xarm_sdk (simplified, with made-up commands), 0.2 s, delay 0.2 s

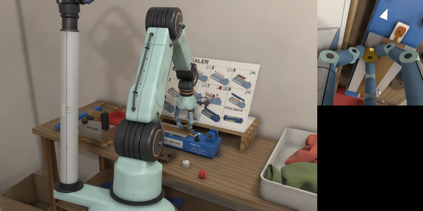R 448 -7 87, 3 -1 -100, -94 34 -3, 19, tips 0 -17 146, 16 8 146, -15 9 146. Base. Camera -791 -347 665, 87 33 -35, 35 -94 -1
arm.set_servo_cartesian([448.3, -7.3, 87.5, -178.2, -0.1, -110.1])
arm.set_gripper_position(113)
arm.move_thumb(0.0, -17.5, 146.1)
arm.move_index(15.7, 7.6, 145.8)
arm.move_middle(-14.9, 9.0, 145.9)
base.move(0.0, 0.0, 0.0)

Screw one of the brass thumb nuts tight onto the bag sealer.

arm.set_servo_cartesian([448.5, -7.1, 86.5, -178.7, 1.6, -156.0])
arm.set_gripper_position(24)
arm.move_thumb(0.0, -5.7, 140.1)
arm.move_index(1.0, -0.4, 138.1)
arm.move_middle(-0.7, -0.7, 138.0)
